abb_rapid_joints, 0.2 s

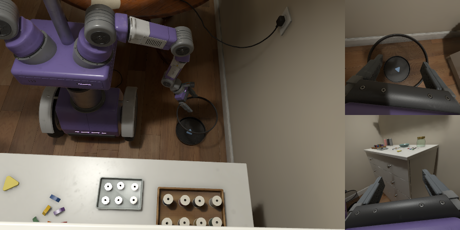R joints 72 25 2 120 60 87 13, 306 -354 875, 68 73 -7, 73 -68 8, 94. L joints 98 81 -2 91 156 57 -2, 13 599 405, 21 67 -72, 95 -31 -1, 94. Torso joints 81. Camera 714 386 1639, -45 7 -89, -2 100 9
T_ROB_R: MoveAbsJ [71.8,25.0,1.8,120.2,59.7,87.3,13.0], vmax, fine, tool0;
T_ROB_R: g_MoveTo 94.0;
T_ROB_L: MoveAbsJ [97.7,81.1,-1.6,91.0,156.2,56.7,-2.1], vmax, fine, tool0;
T_ROB_L: g_MoveTo 94.0;
Set_torso [80.8];

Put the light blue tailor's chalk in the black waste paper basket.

Stop;
